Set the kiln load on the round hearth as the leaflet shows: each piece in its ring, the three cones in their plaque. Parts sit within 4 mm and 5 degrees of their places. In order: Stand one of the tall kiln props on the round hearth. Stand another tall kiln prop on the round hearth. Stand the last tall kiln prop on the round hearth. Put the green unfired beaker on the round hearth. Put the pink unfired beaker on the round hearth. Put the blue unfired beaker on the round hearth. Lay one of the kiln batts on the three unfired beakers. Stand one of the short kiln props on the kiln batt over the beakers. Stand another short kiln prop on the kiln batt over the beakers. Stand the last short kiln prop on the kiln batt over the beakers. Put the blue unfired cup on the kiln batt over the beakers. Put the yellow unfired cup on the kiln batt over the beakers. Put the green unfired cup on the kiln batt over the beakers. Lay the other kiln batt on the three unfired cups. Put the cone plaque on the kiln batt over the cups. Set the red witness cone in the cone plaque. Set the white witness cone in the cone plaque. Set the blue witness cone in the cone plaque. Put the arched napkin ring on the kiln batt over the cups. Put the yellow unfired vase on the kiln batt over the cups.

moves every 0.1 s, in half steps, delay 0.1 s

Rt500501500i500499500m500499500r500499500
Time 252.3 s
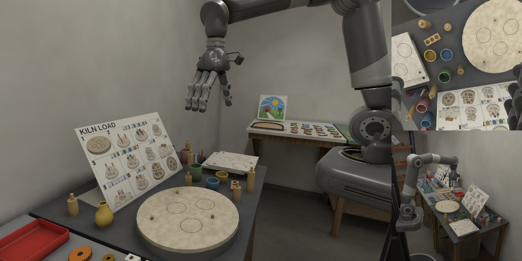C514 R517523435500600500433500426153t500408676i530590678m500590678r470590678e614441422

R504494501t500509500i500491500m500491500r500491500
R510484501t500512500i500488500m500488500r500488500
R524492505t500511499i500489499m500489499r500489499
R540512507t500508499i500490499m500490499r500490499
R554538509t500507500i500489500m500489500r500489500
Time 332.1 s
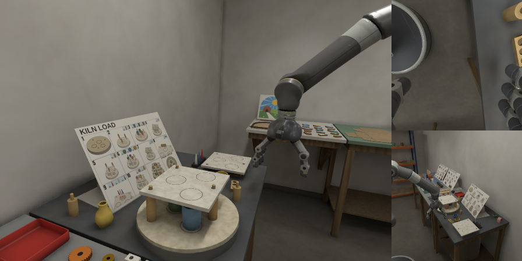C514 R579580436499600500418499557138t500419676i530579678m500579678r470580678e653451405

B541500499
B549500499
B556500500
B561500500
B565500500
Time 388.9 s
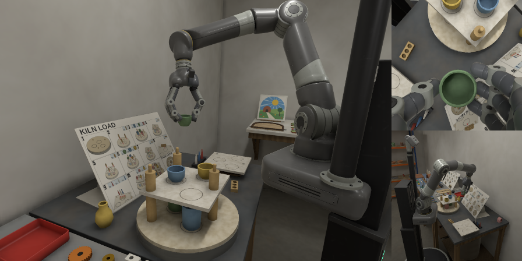C514 R492538447506597475405497468047t500466676i530528677m500536678r470528677e585451464

R505520377498472501500
R505524377498472501500
R507526377498470501500
R507530377498468501500e452510495
R511536380499466502500e443516495
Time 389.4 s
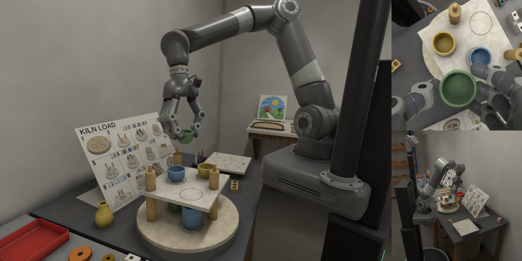C514 R494545413513597477419497442047t500466676i530528677m500535678r470528677e576450459

R515540388499464502500
R517542397498464501500
R517540416498468501500
R515538438498472501500
R514536456498478501500
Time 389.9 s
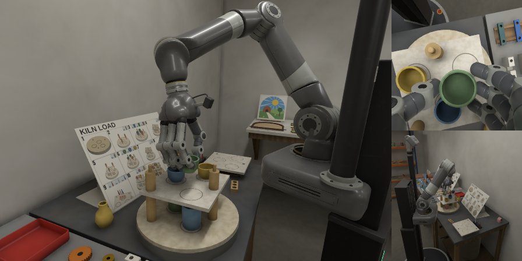C514 R499556385519597482442497419047t500466676i530528677m500535678r470528677e560455455

R511536470498484501500
R507532483498492501500
R502526494
R500514500
hold
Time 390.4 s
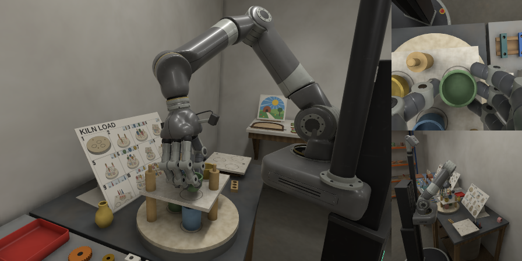C514 R500565379520596483450496413047t500466676i530528677m500535678r470528677e552459454

hold
R500504500
R498508499
R499512498501498498500
R499512498
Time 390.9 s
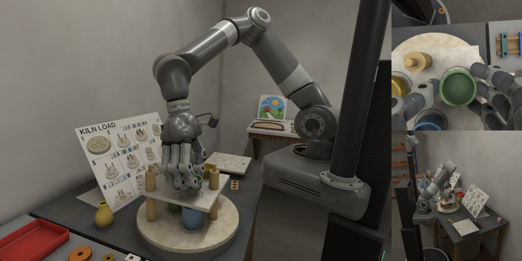C514 R500566379520596483450495413047t500466676i530528677m500535678r470528677e551459454

R498510499
R500506500
R500504500
hold
R500500500
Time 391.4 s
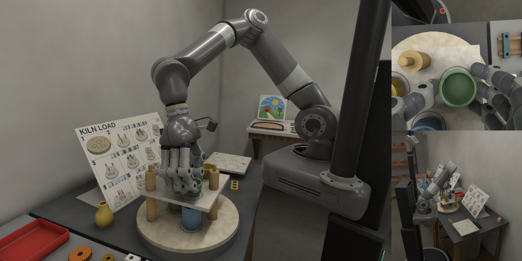C514 R500569379521596484451496413047t500466676i530528677m500535678r470528677e549461454

hold
Rt500505499m500492498
Rt500502500m500497500
Rt500499500i500501500m500501500r500501500
Rt500498500i500503500m500502500r500503500
R500500500501502498500t500496500i500504500m500503500r500504500
Rt500495500i500505500m500504500r500505500
R500496500500500500500t500488500i500514501m500511500r500514501
R500484500i500514501m500508500r500513501
R500470500t500492500m500504500r500511501
